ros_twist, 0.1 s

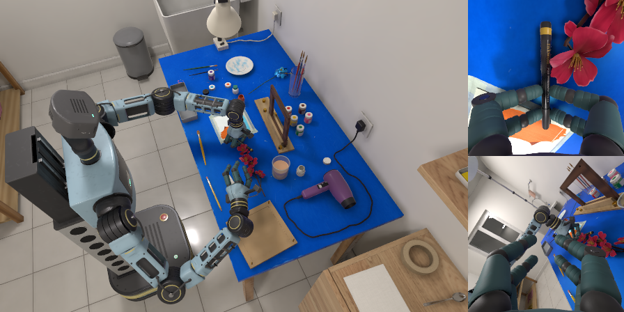R 505 -152 189, 33 94 0, 53 -19 -82, 26, tips 19 -21 131, 19 21 131, -19 21 131, -19 -21 131. L 602 94 -6, 0 0 -100, -90 -44 0, 7, tips 19 11 109, 19 -12 109, -19 -12 109, -19 12 109. Base. Camera 304 -738 1185, 18 53 -83, 93 -38 -5

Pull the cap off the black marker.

right_twist: {linear: {x: 0.000, y: 0.000, z: 0.000}, angular: {x: 0.00, y: 0.00, z: 0.00}}
right_gripper: {position: 0.026}
right_thumb: {thumb_x: 0.000, thumb_y: 0.000, thumb_z: 0.000}
right_index: {index_x: 0.000, index_y: 0.000, index_z: 0.000}
right_middle: {middle_x: 0.000, middle_y: 0.000, middle_z: 0.000}
right_ring: {ring_x: 0.000, ring_y: 0.000, ring_z: 0.000}
left_twist: {linear: {x: 0.000, y: 0.000, z: 0.000}, angular: {x: 0.00, y: 0.00, z: 0.00}}
left_gripper: {position: 0.000}
left_thumb: {thumb_x: 0.000, thumb_y: 0.028, thumb_z: -0.006}
left_index: {index_x: 0.000, index_y: -0.020, index_z: -0.017}
left_middle: {middle_x: 0.000, middle_y: -0.022, middle_z: -0.007}
left_ring: {ring_x: 0.000, ring_y: 0.011, ring_z: -0.006}
cmd_vel: {linear: {x: 0.000, y: 0.000}, angular: {z: 0.00}}
